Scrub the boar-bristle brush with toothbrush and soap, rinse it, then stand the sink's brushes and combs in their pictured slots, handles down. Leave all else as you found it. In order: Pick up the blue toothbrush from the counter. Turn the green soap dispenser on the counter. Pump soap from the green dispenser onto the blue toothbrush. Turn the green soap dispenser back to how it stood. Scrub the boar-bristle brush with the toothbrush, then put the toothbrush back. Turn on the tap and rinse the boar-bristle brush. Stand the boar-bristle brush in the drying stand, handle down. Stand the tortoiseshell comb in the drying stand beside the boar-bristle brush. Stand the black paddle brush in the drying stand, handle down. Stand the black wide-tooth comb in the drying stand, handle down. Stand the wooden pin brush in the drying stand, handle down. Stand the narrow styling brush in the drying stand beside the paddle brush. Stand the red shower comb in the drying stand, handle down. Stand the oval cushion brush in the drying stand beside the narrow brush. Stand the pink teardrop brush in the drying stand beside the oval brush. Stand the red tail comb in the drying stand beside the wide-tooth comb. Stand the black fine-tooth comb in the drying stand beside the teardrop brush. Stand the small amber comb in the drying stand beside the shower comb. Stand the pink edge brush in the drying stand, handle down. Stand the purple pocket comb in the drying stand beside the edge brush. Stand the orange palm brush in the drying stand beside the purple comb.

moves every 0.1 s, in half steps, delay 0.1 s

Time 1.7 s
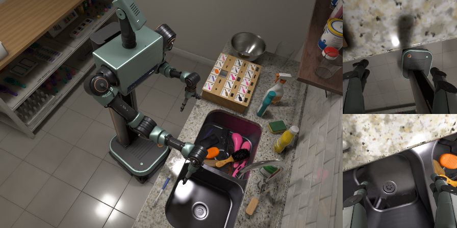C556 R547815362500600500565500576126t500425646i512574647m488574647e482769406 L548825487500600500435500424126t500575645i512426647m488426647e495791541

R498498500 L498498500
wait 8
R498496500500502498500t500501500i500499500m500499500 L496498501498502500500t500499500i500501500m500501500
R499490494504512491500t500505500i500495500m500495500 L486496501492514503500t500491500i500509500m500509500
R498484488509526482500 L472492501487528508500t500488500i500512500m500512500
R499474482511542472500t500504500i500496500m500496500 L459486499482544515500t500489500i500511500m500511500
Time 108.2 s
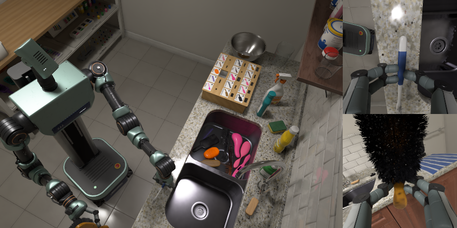C556 R433787288575509435436530430021t500479645i512519646m488515646e329814368 L508811345499600500586500449007t500515630i512491630m488491630e460764408

L500514502
L498504502
hold
hold
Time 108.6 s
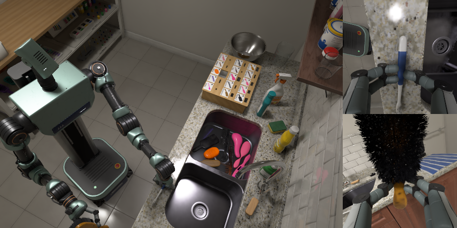C556 R433787288575509435436530430021t500479645i512519646m488515646e329814368 L508816345500600500586500449007t500515630i512491630m488491630e460765408

hold
hold
L499498504
L499498506
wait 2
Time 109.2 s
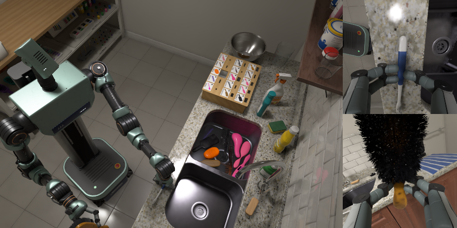C556 R433787288575509435436530430021t500479645i512519646m488515646e329814368 L508816345500600499586500449007t500515630i512491630m488491630e460766408

hold
Lt500491495i500506498m500506497
Lt500499500i500501500m500501500
Lt500501500i500499500m500499500
Lt500503499i500497499m500497499
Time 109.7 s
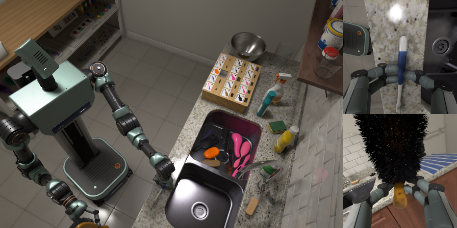C556 R433787288575509435436530430021t500479645i512519646m488515646e329814368 L508816345500600499586500449008t500515630i512490631m488491630e460766408

Lt500504499i500496499m500496499
Lt500507499i500492500m500491500
Lt500504500i500492501m500491501
Li500494500
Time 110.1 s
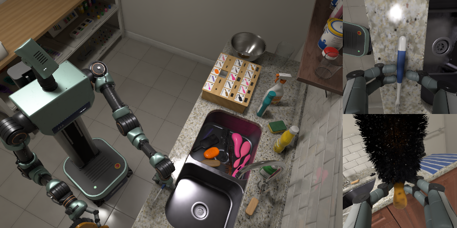C556 R433787288575509435436530430021t500479645i512519646m488515646e329814368 L508816345500600499586500449019t500521629i512484630m488485630e460766408

Li500497500
hold
hold
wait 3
L498492502
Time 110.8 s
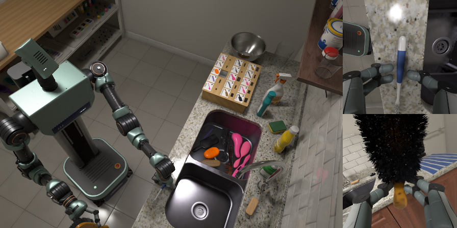C556 R433787288575509435436530430021t500479645i512519646m488515646e329814368 L508816345500600499586500449025t500522630i512480631m488480631e460766408

L496482503
L496466503
L498456502
L499452504
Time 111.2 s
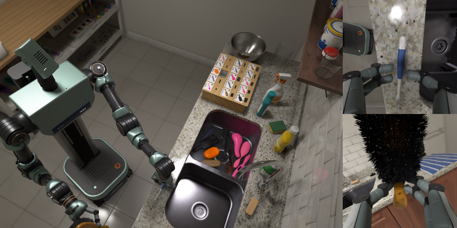C556 R433787288575509435436530430021t500479645i512519646m488515646e329814368 L508811345500600499586500449025t500522630i512480631m488480631e460765408

L499458504
L498472502
L498486502
L498494502
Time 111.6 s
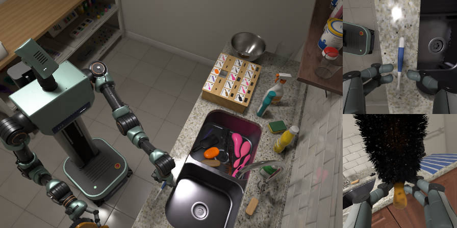C556 R433787288575509435436530430021t500479645i512519646m488515646e329814368 L508804345500600499586500449025t500522630i512480631m488480631e460763407

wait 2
Ri500478491m500475488 Lt500501502i500498502m500498502
Lt500511510i500488510m500488510
Lt500530517i500469517m500469517
Lt500543514i500455514m500455514
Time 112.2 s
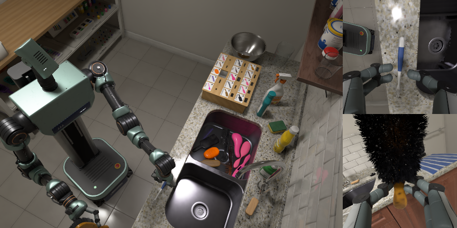C556 R433787288575509435436530430021t500479645i512519646m488515646e329814368 L508804345500600499586500449031t500525633i512477634m488477634e460763407

Lt500539505i500460505m500460505
Lt500524499
Lt500512498i500489498m500490498
Li500496499
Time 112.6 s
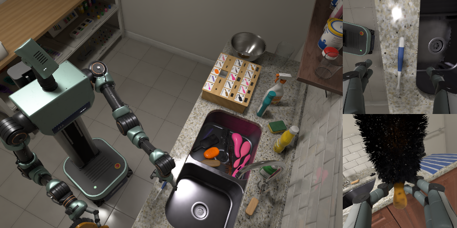C556 R433787288575509435436530430021t500479645i512519646m488515646e329814368 L508804345500600499586500449123t500570646i512430647m488430647e460763407

hold
R503500506506500501500 L498498502500494502500t500490500i500508500m500508500
R513504516521496502500 L496496503497480507500t500488500i500512500m500512500
R528506530538490505500 L496494501496462513500t500489500i500511500m500511500
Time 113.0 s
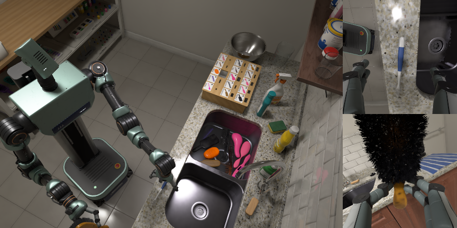C556 R433787289575510435436531430021t500479645i512519646m488515646e330814368 L508804345499600500587501450126t500573646i512428647m488429647e461762407

R543510545550482509500 L496494499495446517500t500492499i500511499m500511499
R550512554557476514500 L493492497494438521500t500494500i500511500m500511500
R554514561562472519500 L493490497494432525500t500494500i500511500m500511500
R554512563563472521500 L493490497497432527500t500494500i500512500m500512500
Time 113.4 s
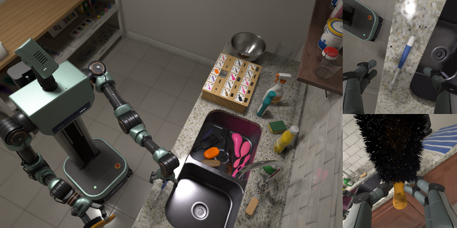C556 R441790297580533451441550437021t500479645i512519646m488515646e341814365 L507803344489599494598510482098t500559646i512444647m488444647e464759408

R555512565562470525500 L493490495499432527500t500493500i500512500m500512500
R555512567560466528500 L495492495499432529500t500492500i500512500m500512500
R553512566558464530500 L495492493499434531500t500492500i500512500m500512500
R553510568559462532500 L495490493502434532500t500491500i500512500m500512500
